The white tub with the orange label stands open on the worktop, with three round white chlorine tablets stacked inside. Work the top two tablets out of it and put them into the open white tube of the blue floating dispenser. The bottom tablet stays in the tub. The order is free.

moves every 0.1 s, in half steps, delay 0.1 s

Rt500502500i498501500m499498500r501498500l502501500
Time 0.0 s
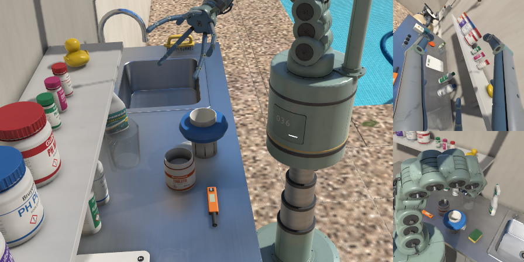C535 R479637544454523414413507548182t500400692i595469692m559581692r441581692l405469692e548580624

Rt500496498i497501500l505502501
Rt500497498i496501500m499498499r501498499l519506505
Rt500498499i495502500m498497500r502497500l519506505
Ri495502500m497496500r503496500l519506504
Rt500502500i494502501m496495501r504495501l519506503
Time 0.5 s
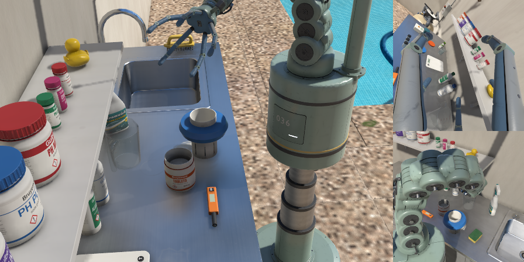C535 R479637544454523414413507548182t500398690i588471692m556577691r444577691l424475696e548580624

Ri493502500m496495500r504495500l519506502
Rt500502500i494502500m496495500r504495500l519506501
Rt500504501i494502500m497495500r503495500l519506500
Rt500506501i493502500m496495500r504495500l519506499
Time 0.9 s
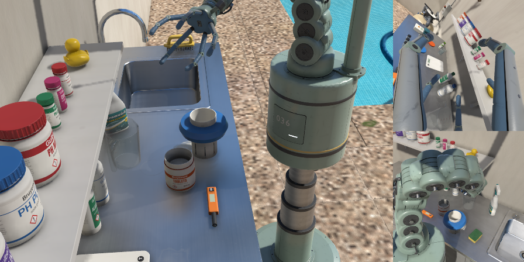C535 R479637544454523414413507548169t500401690i580474692m551570692r449570692l448483699e548580624

Rt500508501i493502500m496495500r504495500l519506498
Rt500509501i494502500l518506498
Rt500510500i496501499l518506496
Rt500509500l518506495
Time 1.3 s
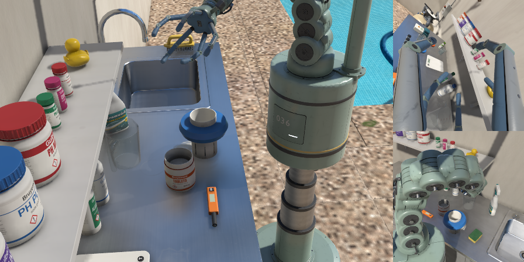C535 R479637544454523414413507548154t500410691i573476692m547565692r453565692l470490697e548580624

R500502500501498502500t500505500l518506495
R499508496508492508500l517506494
R496516493519484515500t500499500l517505493
R495524488529474524500t500497500l516505492
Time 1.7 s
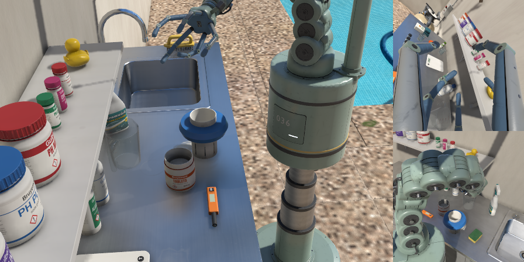C535 R479638544456524414411503546148t500418692i570477691m547564692r453564692l493498691e547580624

R493526488536468530500t500497500l516505491
R493530486539464533500t500497500l515505490
R496532484539462533500l515505490
R498534483535462532500l514505489
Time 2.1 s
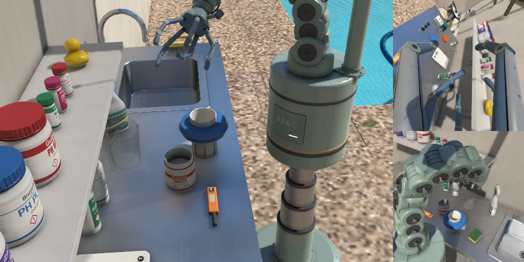C535 R479644541469538413406476523150t500415691i571477691m547564692r453564692l514505679e538576618

R499534481536460530500l512504489
R499534479536458530500l508503491
R502536478534456527500l505502493e459482434
R503536482532456527500l503501494e462484430
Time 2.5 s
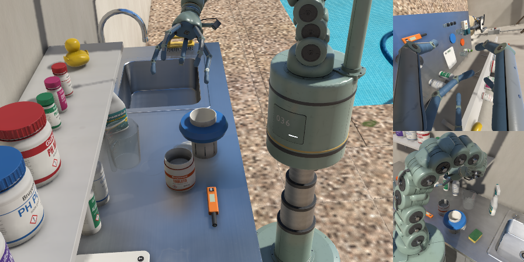C535 R480654537487557419415452480151t500414691i571477691m547564692r453564692l531510664e526571604

R503536482532454527500l503501494e466488430
R503536482533454525500l502501494
R504538483533452523500l502501494
R507540481531452522500l502501494
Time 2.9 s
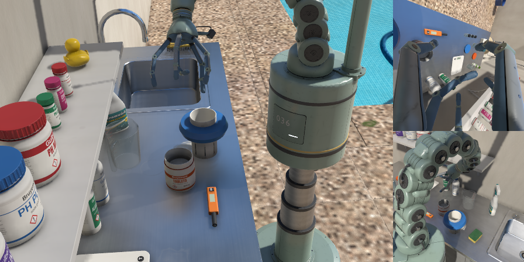C535 R481661534499572431435447446151t500414691i571477691m547564692r453564692l534511657e521570593

R504538483531452522500l502501494
R504538484532450521500l501500494
R506538485532450519500l501500494
R506538485531450516500l501500494
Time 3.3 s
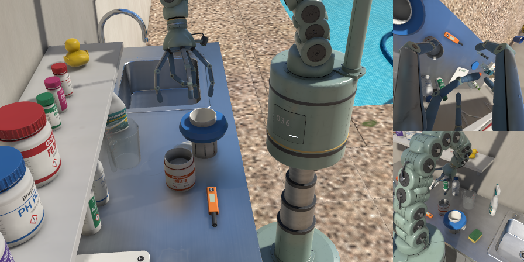C535 R483670532508587451469456416151t500414691i571477691m547564692r453564692l537512649e517569576

R506534485531448516500l501500494
R505534487531448516500l501500494
R505536487531448514500l501500494
R505536489532448512500l501500494
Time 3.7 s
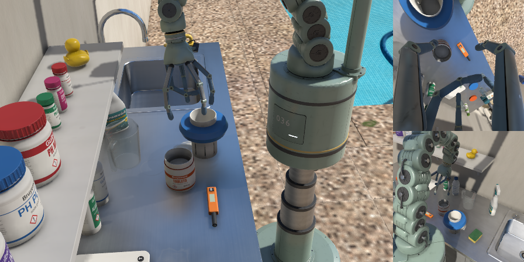C535 R484680530511597480513478403151t500414691i571477691m547564692r453564692l538512640e517573552

R502534490532448512500l500500494
R502532490532448512500l500500494e533532411
R505530489532448512500l500500494e541538411
R504528491532448510500l500500494
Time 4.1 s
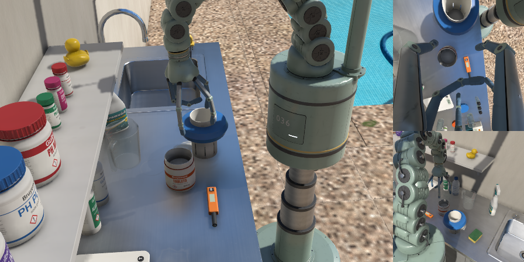C535 R484686530506600503546500411151t500414691i571477691m547564692r453564692l539513633e521578538

R502528490533448508500l500500494
R502526490533448508500l500500494
R502524490533448508500l499500494
R503524488533448508500l499500494
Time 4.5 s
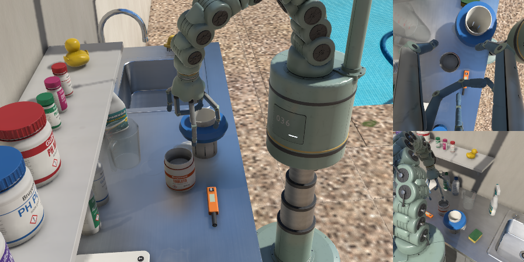C535 R484692530493596528575523438151t500414691i571477691m547564692r453564692l538512625e530587522

R502524490533448506500l499500494
R503522488536448505500l499500495
R505522489536448505500
R504520491534448505500l500500499
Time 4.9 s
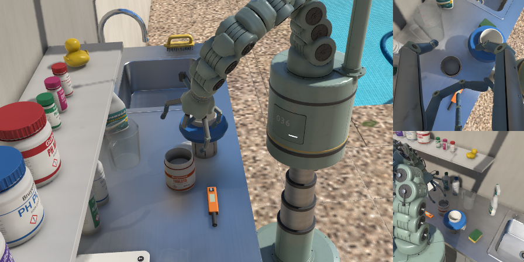C535 R484696528475586545590538479151t500414691i571477691m547564692r453564692l537512617e542598511

R504520491534448505500
R505520489536448503500
R505520489537450501500e542524455
R508518492537450501500
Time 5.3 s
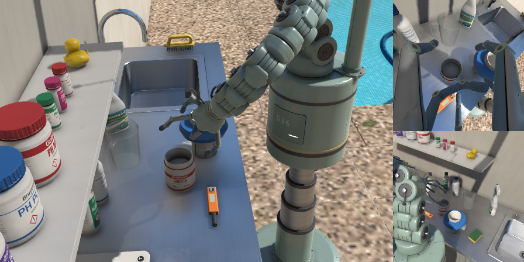C535 R483700526450570552587540530151t500414691i571477691m547564692r453564692l537512616e557610501

R514524495538450497500e552536468
R509518496537450499500
R513524499540452496500e551546480
R510524501540452496500e551548486
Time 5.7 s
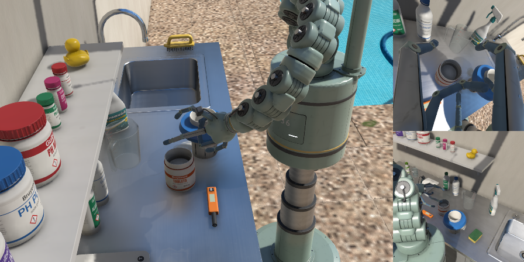C535 R484703525434558549572527564151t500414691i571477691m547564692r453564692l537512616e566617498

R514532503539458500500e547560487
R510546501534474513500e527588484
R509562498525490523500e499608481
R505570497516498525500e473610485
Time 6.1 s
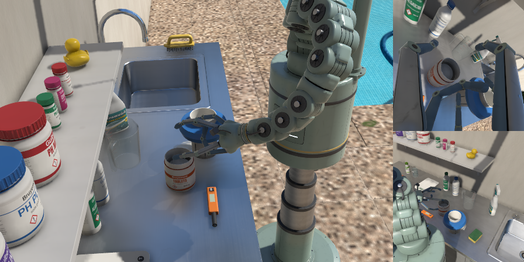C535 R485709525420543542549507587151t500414691i571477691m547564692r453564692l537512616e575631494

R505568497512500524500e455608489
R505572497511500521500e449608489
R503580497510500519500e450618485
R502582499508498517500
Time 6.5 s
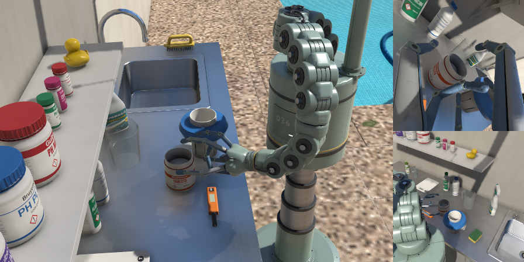C535 R486725524414521546548505588151t500414691i571477691m547564692r453564692l537512616e564661490

R500554502505498512500
Re498530500
R500502500
hold
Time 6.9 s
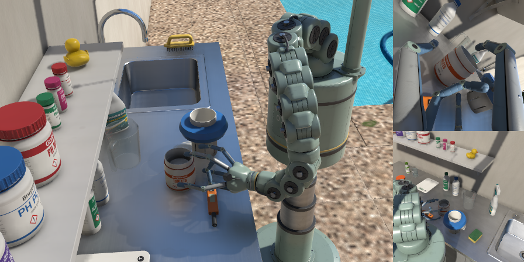C535 R486733524412513546547506588151t500414691i571477691m547564692r453564692l537512616e561671490

hold
hold
hold
R500498498
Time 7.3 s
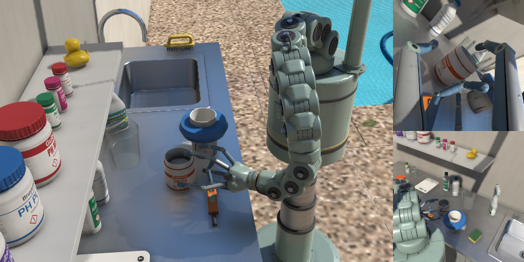C535 R486734524412514546547506588151t500414691i571477691m547564692r453564692l537512616e561671490

hold
hold
hold
R492506508
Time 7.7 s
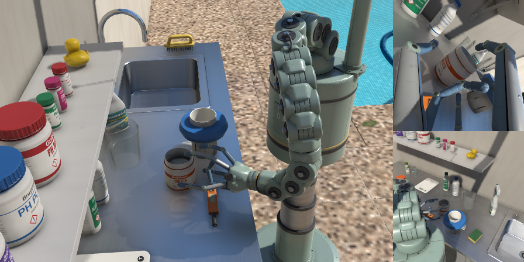C535 R486733524412514546547506588151t500414691i571477691m547564692r453564692l537512616e561671490

R481510518
R473512524
R471510526
R471508524
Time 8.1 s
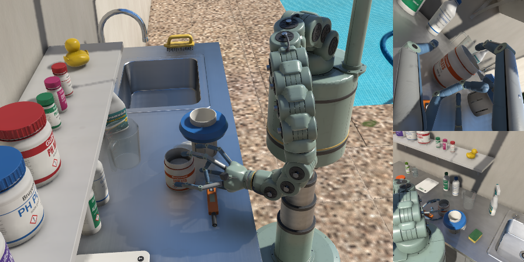C535 R483735527412514546547506588151t500414691i571477691m547564692r453564692l537512616e558673491

R470506519
R473504516
R478502513
R486502507
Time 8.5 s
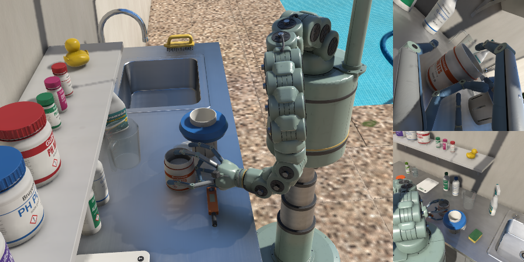C535 R477737531412514546547506588151t500414691i571477691m547564692r453564692l537512616e552674494

hold
Rl500500501
Rl499500502
Rl499500503
Rl498499504
Rt500517501m494492500r506492500
Rt500525503m489484502r511484502l498499504
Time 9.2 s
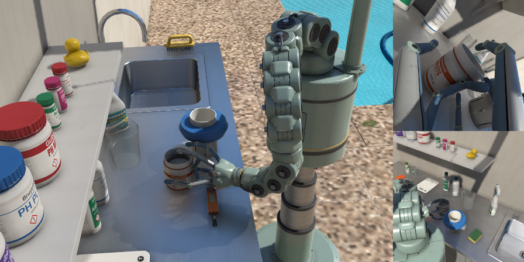C535 R475737532412514545547506588151t500414691i571477691m547564692r453564692l537512616e550674494

Rt500524502m489484501r511484501l499500504
Rt500519502m492489502r508489502l501500500
Rt500517501m493490502r507490502l502501497
Rt500519500m493491502l502501494
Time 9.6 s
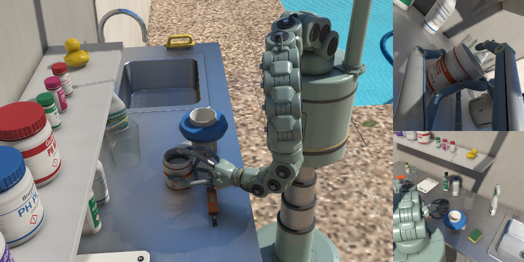C535 R475737532412514545547506588106t500441695i571477691m534546694r464549694l537512618e550674494

Rm492490501r508489501l501500497
Rm491488500r508488500
Rr508488500l499500501
Rr508489500
Rm493490499r507489500l499500501
hold
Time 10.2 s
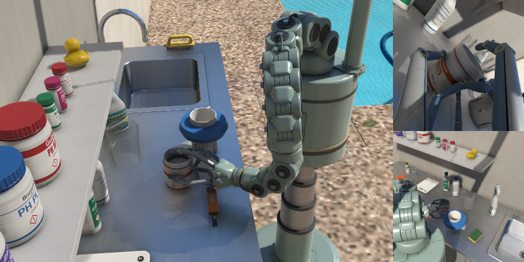C535 R475737532412514546547505588102t500443695i571477691m532544696r464549695l537512615e550674494

hold
R500472500
R500444500
R500418498
R504406499500502502500
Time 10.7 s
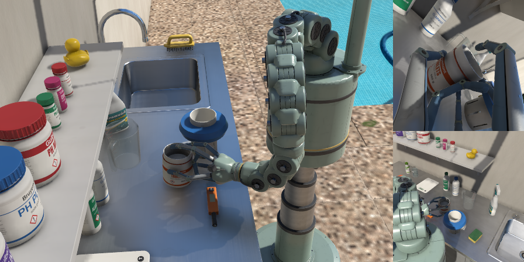C535 R475728532412515545546506588101t500443695i571477691m532543696r465548695l537512615e554665492

R502398499495506505500
R502402500488510505500
R500412502482516508500
R499422504475520510500
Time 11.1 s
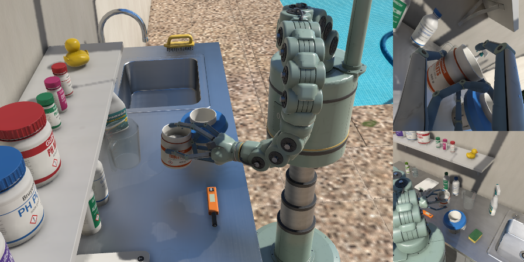C535 R476710532414516548550512586101t500443695i571477691m532543696r465548695l537512615e559650490

R496432507472522512500
R497442512472522513500
R497454518472522513500
R495462519471522515500
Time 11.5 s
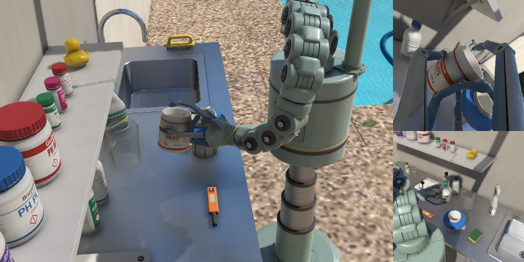C535 R475696536421522558562536570101t500443695i571477691m532543696r465548695l537512615e557630490

R496470524473522518500
R496478526473520518500
R496486530475520518500
R496492532475522518500
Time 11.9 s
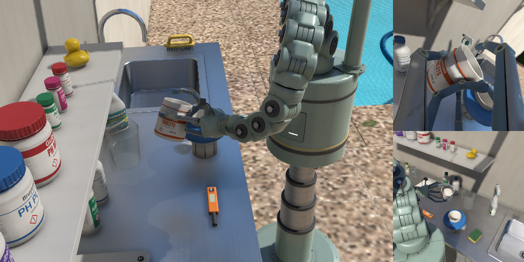C535 R475691541428525565566556551101t500443695i571477691m532544696r465548695l537512615e552623492

R495496534475522518500
R495500534476520521500
R495502534478520523500
R495504534478520523500
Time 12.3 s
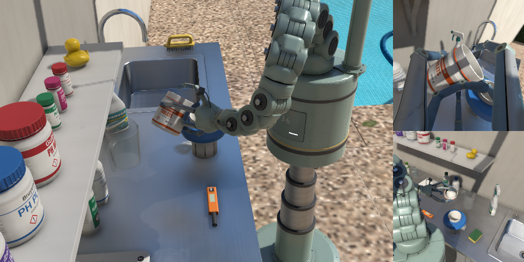C535 R474692548434528570563570532102t500443695i571477691m532544696r465548696l537512615e548622494

R495506536478522523500
R495508536480522524500
R494510532481520526500
R495510530481520526500
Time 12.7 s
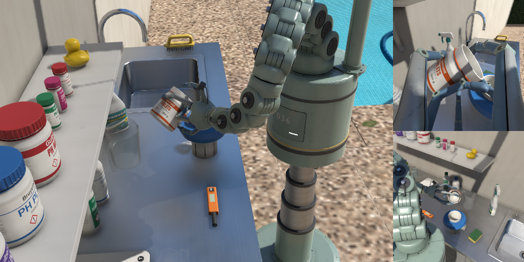C535 R473694557442529576552585508102t500443695i571477691m532544696r465549696l537512615e540624497

R495508528481520526500
R496508526481520526500
R496508524482520529500
R496508522484520529500
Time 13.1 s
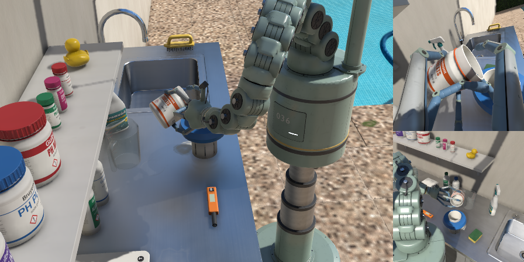C535 R472696562447529580537592491102t500443695i571477691m532544696r465549696l537512615e536625499

R496506517486522530500
R495506513488522530500
R496506507488520530500
R497506505491518529500
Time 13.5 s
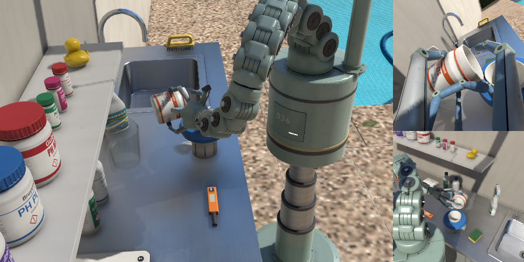C535 R472698566455527585511596476102t500443695i571477691m532545696r465549696l537512615e528630501

R499500504493512519500
hold
hold
hold
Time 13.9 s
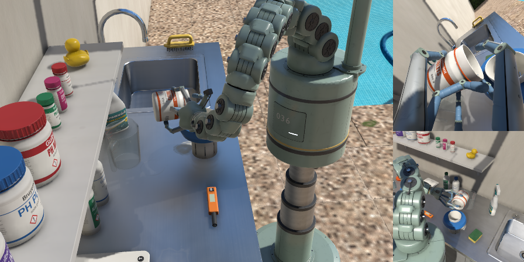C535 R472699567458526587502596472102t500444695i571477691m532545696r465549696l537512615e525631502

hold
hold
R500498500501500502500
hold
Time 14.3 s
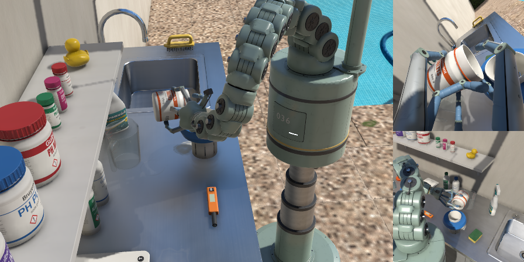C535 R472699567458526587503596472102t500444695i571477691m532545696r465549696l537512615e526630502

hold
R500498500
hold
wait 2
R506498501498500508500
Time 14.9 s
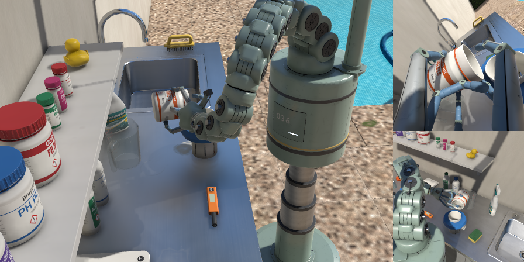C535 R471699567458526587502596473102t500444695i571477691m532545696r465549696l537512615e525631502

R512496501496500516500
R518496503494500525500
R520496501490500531500
R522496504490500532500
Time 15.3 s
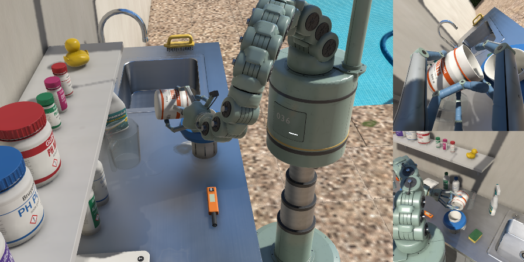C535 R474698567454523586487594468102t500444695i571477691m532545696r465549696l537512615e531632501

R524492504492500533500
R523490506491502535500
R521490505489502534500
R521490505490500532500
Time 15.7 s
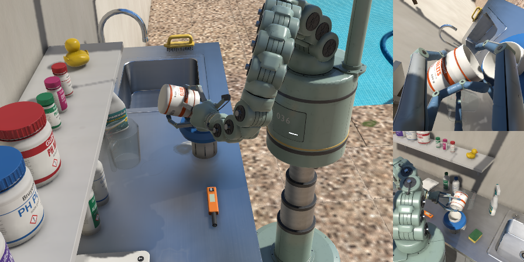C535 R479697568449518584465585461102t500444695i571477691m533545696r465549696l537512615e539635499

R521490505492500533500
R521492505492500533500i492503502e542520496
R523494508490502532500i488504502
R523492508490502532500i484505502
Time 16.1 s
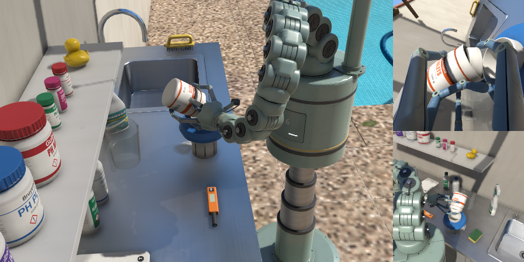C535 R483695570445511583447571455102t500444695i575476691m533545696r465549696l537512615e547639499

R519494505493502529500i482506502
R512498503496500517500i482506501
Ri490503500
hold
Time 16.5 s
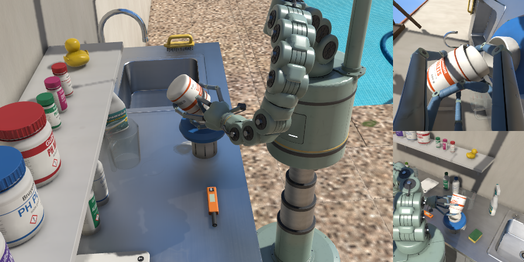C535 R486694570444507582437561452102t500444695i566479692m533545696r465549696l537512615e551642499

Ri509497498
Ri513496497
Ri514495497
Ri502499499
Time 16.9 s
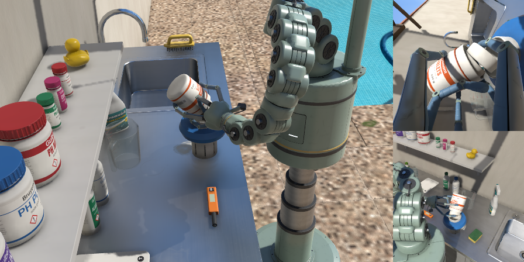C535 R486695570444508583437561452102t500444695i583473689m533545696r465549696l537512615e551641499

Ri486504503
Ri485505503
hold
hold
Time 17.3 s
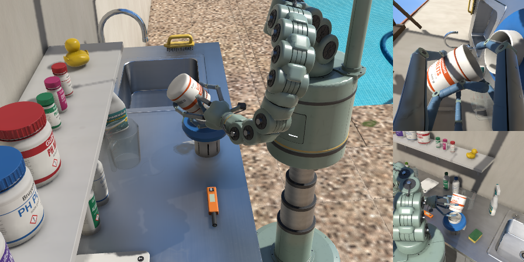C535 R486694570444507583437561452102t500443695i572477691m532545696r465548695l537512615e551641499

hold
hold
R496500499502500492500
R492502498506500485500
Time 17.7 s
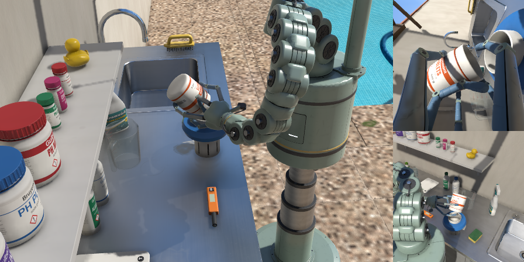C535 R485694570444508583439563453102t500443695i571477691m532545696r465548695l537512615e550641499

R490504498508500475500
R488506499510500468500
R486506498511500464500
R484508498510500461500
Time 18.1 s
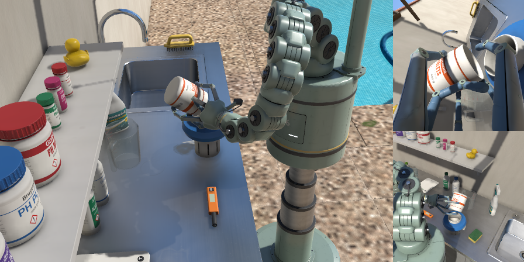C535 R483695570446513583451576457102t500443695i571477691m532545696r465548695l537512615e547639498

R483510496510500461500
R483510496511498464500
R481510495511498464500
R481508495511500464500
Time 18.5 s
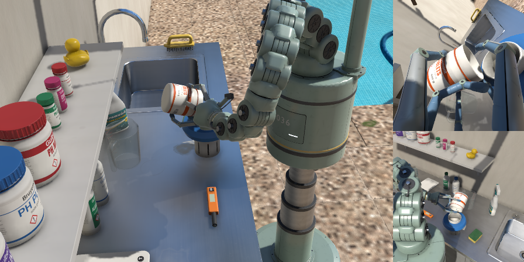C535 R480698569451520585474590464102t500443695i571477691m532545696r465548695l537512615e540634499

R481508495511500464500
R481510495511498466500
R488506497507498479500
R496500499
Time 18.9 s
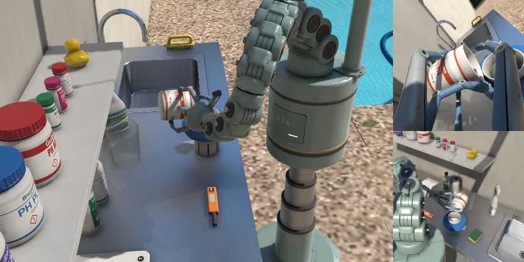C535 R476700568456525586498596471102t500443695i571477691m532545696r465548695l537512615e531632500

R500498500500500500500
hold
hold
R496494499501498494500
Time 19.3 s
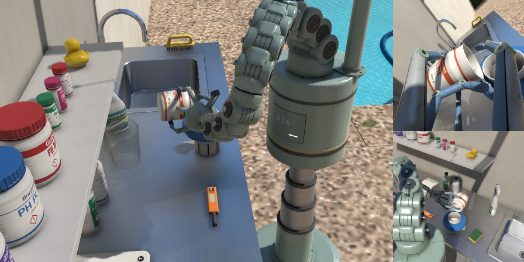C535 R476700568457525587499596472102t500443695i571477691m532545696r465548695l537512615e530632500

R495490497505496487500
R495488495507490479500
R500490494511482474500
R502490490511480472500
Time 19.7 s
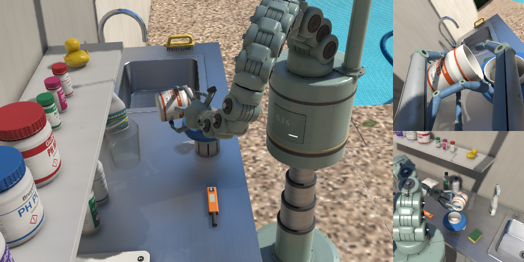C535 R475698567454527585515596478102t500443695i571477691m532545696r465548695l537512615e532629500

R502492486511480472500
R502490484513480472500
R505488481515480475500
R503490474515480475500
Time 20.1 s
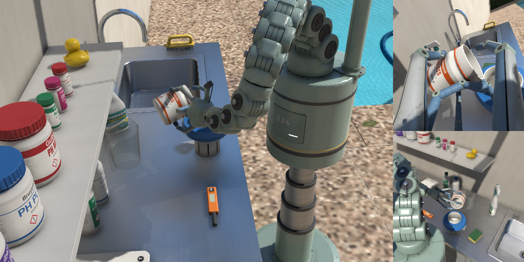C535 R475696564448528580534593489102t500443695i571477691m532545696r465548695l537512615e536626499

R501490471517480473500
R503490472519482474500
R504488470519480476500
R502490468518480478500
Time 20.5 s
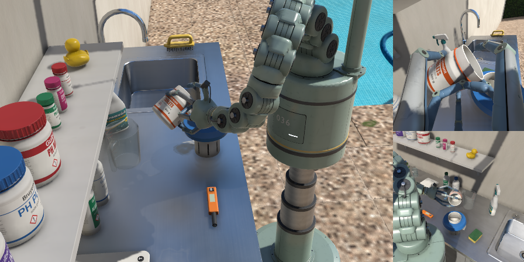C535 R475694558442529576551586507102t500443695i571477691m532545696r465548695l537512615e541624497

R502490468520480478500
R503492466522480479500
R503492466522480479500
R503494466521480481500
